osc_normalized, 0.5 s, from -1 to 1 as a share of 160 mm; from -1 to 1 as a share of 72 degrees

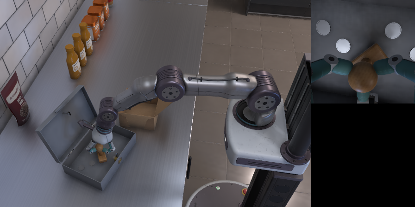R 604 113 57, 26 5 -96, -62 -76 -21, 26, tips 0 -19 110, 17 10 110, -17 10 110. Camera 261 799 1084, 12 -68 -73, -99 -17 0

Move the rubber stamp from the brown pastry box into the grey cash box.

[-0.004, -0.001, 0.001, 0.000, 0.000, 0.000, 0.49, 0.000, -0.049, 0.016, 0.057, 0.035, 0.030, -0.070, 0.038, 0.028]
